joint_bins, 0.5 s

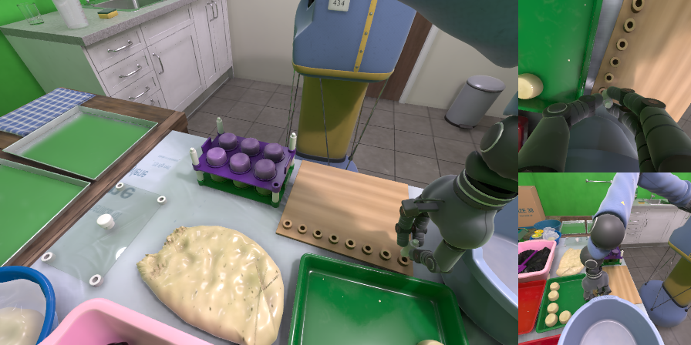R joints 109 -5 -121 72 -66 31 -25, 832 179 83, -6 -1 -100, -98 -21 6, 4, tips 0 -13 177, 15 12 178, -15 14 178. Torso joints 563. Camera 1119 -44 520, -66 -20 -72, -27 96 -2

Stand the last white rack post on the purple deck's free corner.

142 167 130 177 129 117 133 0 128 128 128 128 128 128 128 128 128 128
